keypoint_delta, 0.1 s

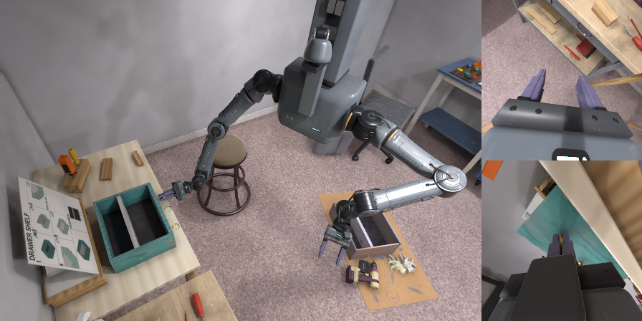R -346 1286 939, -87 0 -49, 26 85 -46, 7. L 410 1105 538, -26 77 -59, -92 0 40, 60. Base. Camera 2222, 4 72 69, 100 -5 0

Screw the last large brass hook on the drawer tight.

R499501500499511503502486498 L500500500 B500500500
